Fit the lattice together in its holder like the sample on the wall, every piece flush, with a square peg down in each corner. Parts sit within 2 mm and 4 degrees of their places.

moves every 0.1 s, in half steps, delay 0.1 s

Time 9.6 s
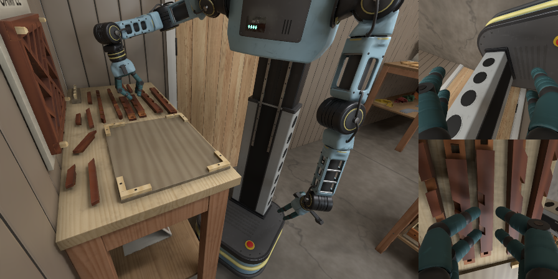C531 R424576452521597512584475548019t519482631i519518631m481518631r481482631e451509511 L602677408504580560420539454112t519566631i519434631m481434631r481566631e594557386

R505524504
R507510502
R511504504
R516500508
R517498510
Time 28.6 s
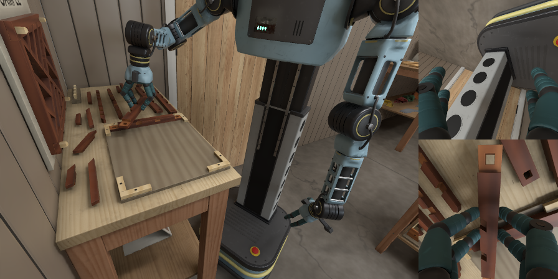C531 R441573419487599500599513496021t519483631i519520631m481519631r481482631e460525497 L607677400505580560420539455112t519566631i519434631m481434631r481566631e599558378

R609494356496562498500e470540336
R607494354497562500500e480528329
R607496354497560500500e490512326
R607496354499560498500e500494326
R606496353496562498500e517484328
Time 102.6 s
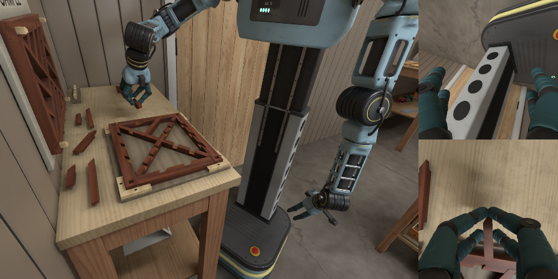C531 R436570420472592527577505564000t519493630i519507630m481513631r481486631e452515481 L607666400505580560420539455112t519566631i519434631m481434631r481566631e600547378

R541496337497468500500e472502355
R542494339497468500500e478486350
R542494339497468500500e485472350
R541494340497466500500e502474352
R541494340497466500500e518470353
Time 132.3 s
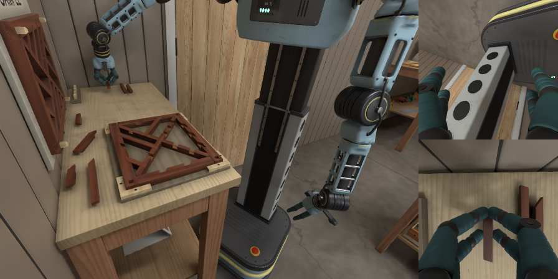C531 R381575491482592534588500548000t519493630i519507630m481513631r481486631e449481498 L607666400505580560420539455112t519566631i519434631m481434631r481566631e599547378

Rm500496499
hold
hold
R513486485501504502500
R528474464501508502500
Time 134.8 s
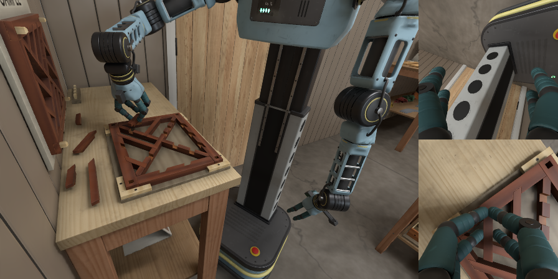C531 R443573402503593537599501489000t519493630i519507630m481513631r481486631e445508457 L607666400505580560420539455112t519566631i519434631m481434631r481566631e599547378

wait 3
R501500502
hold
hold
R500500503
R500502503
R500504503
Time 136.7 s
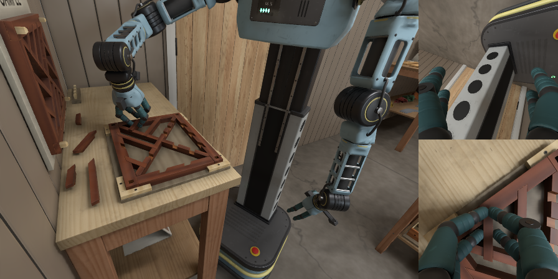C531 R443579403504593536599500489000t519493630i519507631m481513631r481486631e446510457 L607666400505580560420539455112t519566631i519434631m481434631r481566631e599547378

R501508502
hold
R501502502
hold
hold
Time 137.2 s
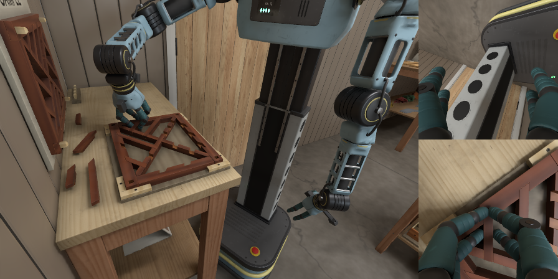C531 R443580403504593536599500489000t519493630i519507631m481513631r481486631e446510457 L607666400505580560420539455112t519566631i519434631m481434631r481566631e599547378

hold
Rt500501500i500498499r500503499
Rt500496500i500503499m500499499r500501499
Rt500491501i500508500m500502500r500498500
Rt500490500i500510500m500504500r500497500
Rt500491501i500508501r500497500
Rt500493501
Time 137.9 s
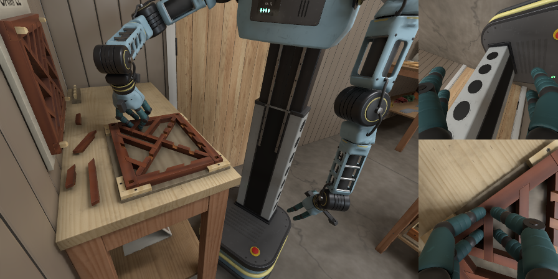C531 R443580403504593536599500489011t519486630i519514630m481516631r481485631e446511457 L607666400505580560420539455112t519566631i519434631m481434631r481566631e599547378

Rt500495501
hold
R501492502t500496501
R501476502r500499501
R496462511500498500500t500499500i500501500r500498501
R489458529497496500500t500502500
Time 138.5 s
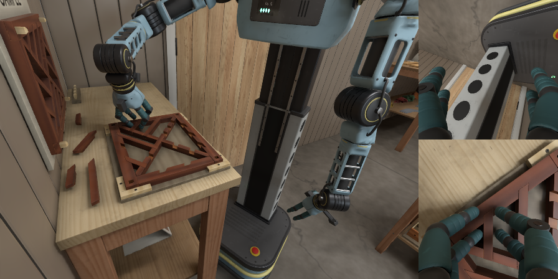C531 R443578403504593536599500489021t519479632i519517631m481517631r481483631e445509457 L607666400505580560420539455112t519566631i519434631m481434631r481566631e599547378

R472462559493490498500r500499500
R453470597488484494500t500502500
R439480628487478493500
R430490645484474492500
R427494652484474492500t500501500r500501500
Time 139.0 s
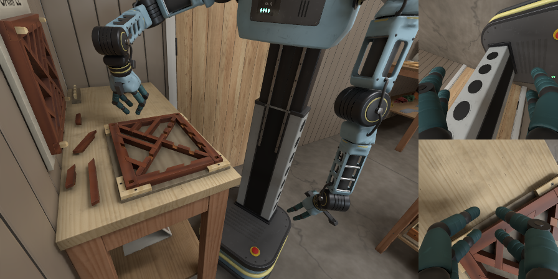C531 R436572416503595531600498497020t519482631i519518631m481517631r481482631e443502473 L607666400505580560420539455112t519566631i519434631m481434631r481566631e599547378

R426496653484472495500
R426496653484472495500
R426498653482472496500
R424498654483472498500
R425496656483474498500
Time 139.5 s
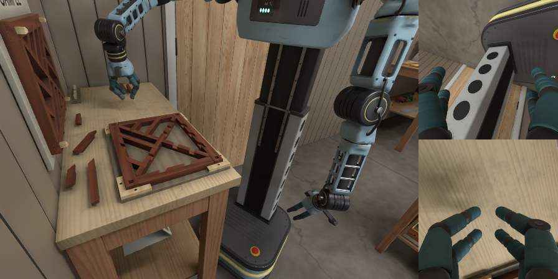C531 R419572450503598519598493520019t519483631i519518631m481517631r481483631e450479499 L607666400505580560420539455112t519566631i519434631m481434631r481566631e599547378

R424496654484472499500
R424496654483472501500e530456532
R426500653483472501500e524478525
R428506649484472502500
R436514633485476504500
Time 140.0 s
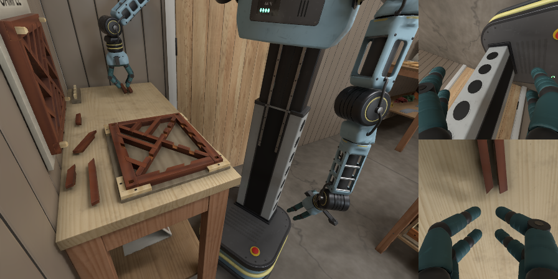C531 R403572481502600506592496539019t519483631i519518631m481517631r481483631e455470506 L607666400505580560420539455112t519566631i519434631m481434631r481566631e600547378

R451522603490480503500
R468522567492486503500
R486516534
hold
R501500502501498502500
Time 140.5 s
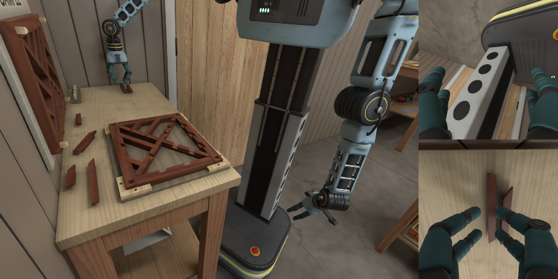C531 R394576498500600499587500549019t519483631i519518631m481517631r481483631e454474505 L607666400505580560420539455112t519566631i519434631m481434631r481566631e600547378

hold
hold
hold
hold
R503500498
hold
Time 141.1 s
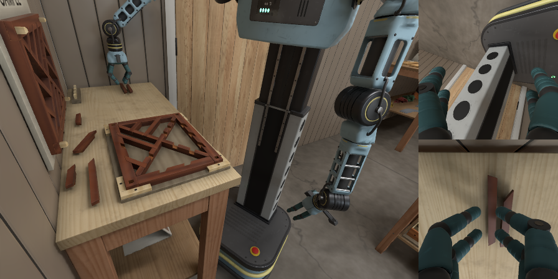C531 R394576498500600500587500550019t519483631i519518631m481517631r481483631e454474505 L607666400505580560420539455112t519566631i519434631m481434631r481566631e600547378

hold
R504498499
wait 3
R504512499
R504524499
R503528498
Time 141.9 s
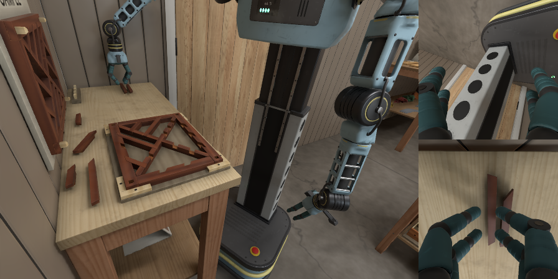C531 R395577498500600500587500550019t519483631i519518631m481517631r481483631e454474505 L607666400505580560420539455112t519566631i519434631m481434631r481566631e600547378

R502522499
R499512498
R496506495
R488502491
R479500486
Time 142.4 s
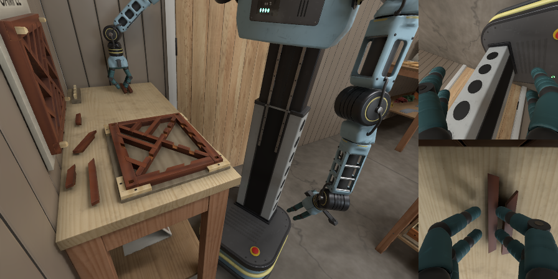C531 R394581498500600500587500550019t519483631i519518631m481518631r481483631e452477503 L607666400505580560420539455112t519566631i519434631m481434631r481566631e600547378

R471500482
R467500480
R467500480
R470500480
R479500486
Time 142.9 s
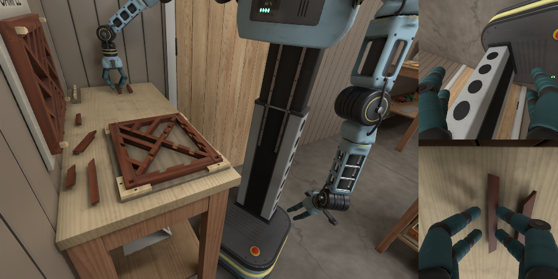C531 R388582494500600500587500550019t519483631i519518631m481518631r481483631e450482499 L607666400505580560420539455112t519566631i519434631m481434631r481566631e600547378

R488498491m500500501
R499492498
R504484502
R505474504
R504466502
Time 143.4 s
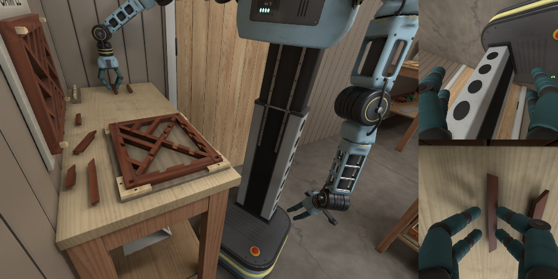C531 R386581493500600500587500550019t519483631i519518631m481518632r481483631e449483499 L607666400505580560420539455112t519566631i519434631m481434631r481566631e600547378

R503472500m500500499
R503482500
hold
hold
hold
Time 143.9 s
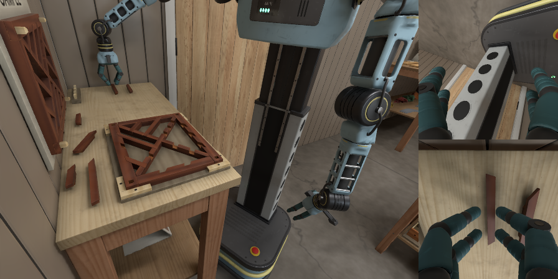C531 R386576493500600500587500550019t519483631i519518631m481518631r481483631e450480500 L607666400505580560420539455112t519566631i519434631m481434631r481566631e600547378

R506498501
R508496501500498500500
R510498503
R508498504500498500500
hold
hold
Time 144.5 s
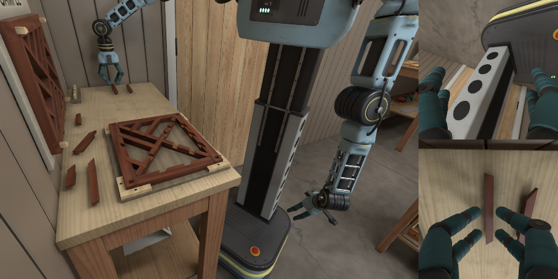C531 R387576493500600500586500550019t519483631i519518631m481518631r481483631e451479501 L607666400505580560420539455112t519566631i519434631m481434631r481566631e600547378

hold
R504512499
R504524499
R503534500
R503532500
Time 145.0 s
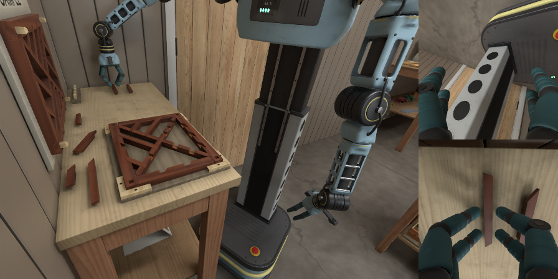C531 R387580494500600500586500551019t519483631i519518631m481518631r481483631e450481500 L607666400505580560420539455112t519566631i519434631m481434631r481566631e600547378

R503526500
R503518500t500506500i500495500m500496500r500505500
R503510500
R503506500t500506500m500496500r500505500
Rt500501500m500496500r500505500
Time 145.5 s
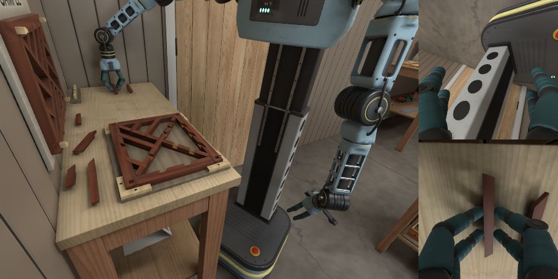C531 R387584494500600500586500551012t519487632i519515631m481515631r481486631e449484498 L607666400505580560420539455112t519566631i519434631m481434631r481566631e600547378

Rt500503499i500497499m500498499r500503499
Rt500507497i500490496m500492497r500509496
R503498500t500511495i500484493m500486494r500515493
R503492500t500512494i500483492m500484493r500516492
R503482500t500511495i500484493r500515493
R503472500
R503464500t500510496
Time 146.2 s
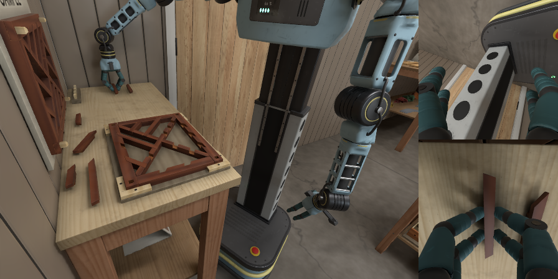C531 R387583494500600500586500551008t519489630i519514631m481514631r481489631e449483499 L607666400505580560420539455112t519566631i519434631m481434631r481566631e600547378

R503462500
R503466500
R502478499
hold
hold
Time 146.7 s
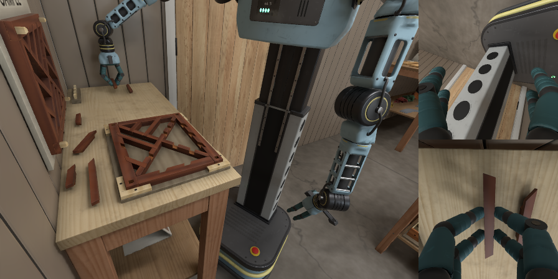C531 R387577494500600500586500550008t519489631i519514631m481514630r481489631e451479501 L607666400505580560420539455112t519566631i519434631m481434631r481566631e600547378

hold
R513486485
R528474464500504500500
R549470429500510500500
R570472401500514500500
